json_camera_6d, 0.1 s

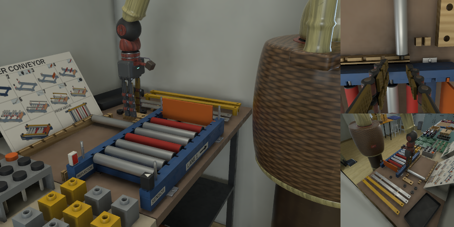R -128 -17 1104, 2 93 36, 49 -33 81, 34. Base. Camera 487, -2 -93 -36
{"arm": {"position": [-0.128, -0.017, 1.104], "rotation": [-0.873, -0.157, 0.461, 0.487, -0.327, 0.810], "gripper": 0.034}, "base": [0.000, 0.000, 0.000]}

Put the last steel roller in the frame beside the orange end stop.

{"arm": {"position": [-0.169, -0.026, 1.132], "rotation": [-0.873, -0.164, 0.459, 0.487, -0.328, 0.810], "gripper": 0.034}, "base": [0.000, 0.000, 0.000]}
